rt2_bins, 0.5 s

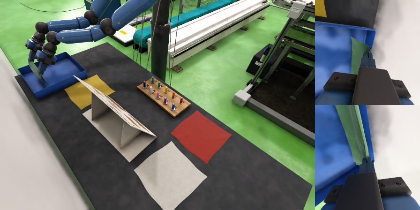R 814 -194 129, 66 6 -75, 74 8 67, 3. L 796 -21 129, 66 7 -75, 74 8 67, 2. Base. Camera 753 1059 786, -42 -51 -75, -79 61 3

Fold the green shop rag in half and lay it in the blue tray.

0 128 129 127 128 128 128 255 128 128 127 128 128 128 255 128 128 128
